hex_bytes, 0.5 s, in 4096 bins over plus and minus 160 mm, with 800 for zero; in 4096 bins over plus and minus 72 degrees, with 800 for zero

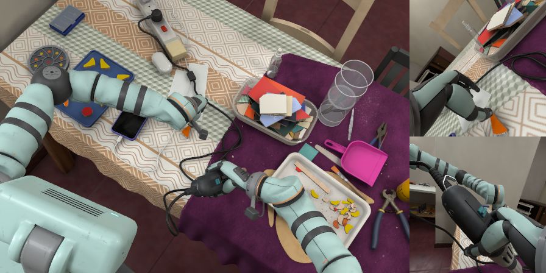R 71 1004 365, -66 74 -11, -43 -27 86, 17, tips 9 12 106, 16 45 102, 4 38 95. L 51 1113 601, 0 100 1, -46 0 -89, 26, tips 13 -13 105, 13 -67 105, 5 -37 62. Base. Camera 1155, 6 90 44, 100 -7 0

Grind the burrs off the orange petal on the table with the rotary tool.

802803802800800800F818008008008008008008008008007AF90B825800801B8BCD77FF7D57FA8008417FA800800800800800800
